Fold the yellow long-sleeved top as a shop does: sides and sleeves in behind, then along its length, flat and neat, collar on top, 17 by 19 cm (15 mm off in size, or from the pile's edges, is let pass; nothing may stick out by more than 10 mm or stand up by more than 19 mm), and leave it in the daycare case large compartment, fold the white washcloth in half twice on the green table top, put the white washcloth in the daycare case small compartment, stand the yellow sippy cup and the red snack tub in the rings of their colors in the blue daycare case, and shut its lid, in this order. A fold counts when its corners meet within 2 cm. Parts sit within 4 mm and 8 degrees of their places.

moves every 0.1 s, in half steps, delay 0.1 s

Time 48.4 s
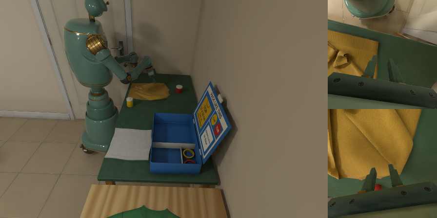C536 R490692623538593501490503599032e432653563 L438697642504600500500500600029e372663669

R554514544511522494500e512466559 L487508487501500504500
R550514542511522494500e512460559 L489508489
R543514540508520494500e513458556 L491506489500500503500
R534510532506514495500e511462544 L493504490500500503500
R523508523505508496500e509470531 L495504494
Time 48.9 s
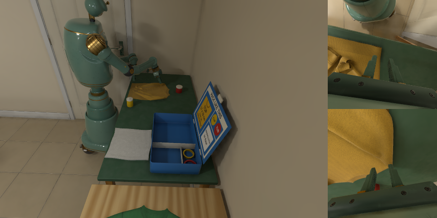C536 R504697633541591500509495599032e436643577 L435700639501600500500500600029e371664668

R510502513503504498500 L498502497
hold
hold
hold
R502498493 L508496494496506501500
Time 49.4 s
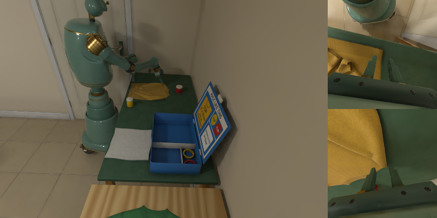C536 R506697636542591501512494599032e437641579 L435700638500600500500500600029e371664667

R503496485500498503500 L516494485491510502503
R505496476 L526494475485516504500
R504496469498496504500 L531494468481522505500
R504496466498496504500 L533492467478524504500
R504494466498496504500 L532494470478524504504e531494468
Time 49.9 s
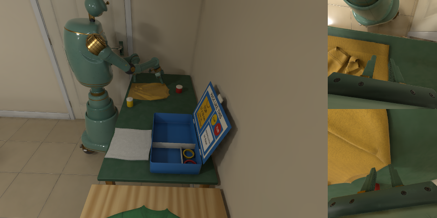C536 R507697630540592501510495599032e437644574 L441699633496599489513512598032e378662664

R504494466499498506500 L528494471478524504500e528494461
R504494466499498506500 L525496471478524504500e526492462
R504494466498496504500 L522496473480524503500e527490469
R503496468498496504500e495514484 L516496475482522503500e525490476
R501498479 L508496484488514501500e517492492
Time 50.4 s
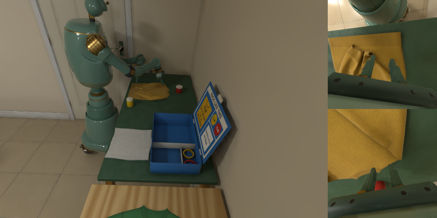C536 R508695622536593501507496600032e438647568 L448698625488595472533531589036e385660655

L502498493496506501503e509496511
R499498496 L502500499497502500504
R501496484498500501500 L504500492490510503500
R502496470500498503500e495508486 L507498482485516504500
R502496460e488514484 L507500480488512501500e514492482
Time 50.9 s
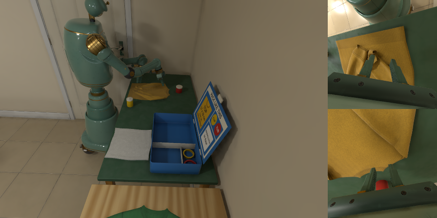C536 R508695618535594501507497600032e437648566 L449698623483592466540538583040e389658656

R501496459 L505508484e505498474
R502494456 L505516486e500502470
R503494455 L505520486500500500500e501500472
R502496460 L503518485e501500474
R500498470 L501514484e498500481
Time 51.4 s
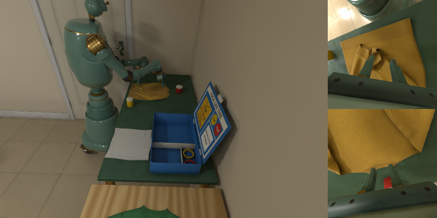C536 R509694607534594501506496600032e435652558 L451701619481591463543542580040e390658649

R499498483 L495508481e496502488
L492502476e494502492
L487498470e492504496
L483498465e492504499
L482498463e493504500
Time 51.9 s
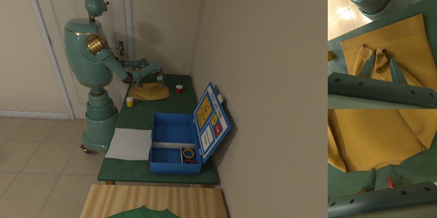C536 R509694604534594501506497600032e435653557 L449703612481591463543541580040e388658647

L483496465e494502499
L484494467e496502501
L484494467e498502501
L485492471e497502500
L489490476e498500497
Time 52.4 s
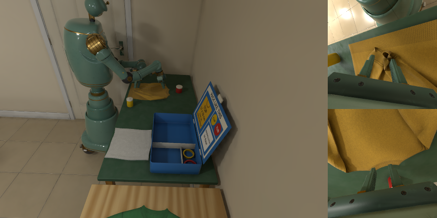C536 R509694604534594501506497600032e435653557 L445702603481591463543541580040e387659647

L491490482
L493490488
L497494492
hold
hold
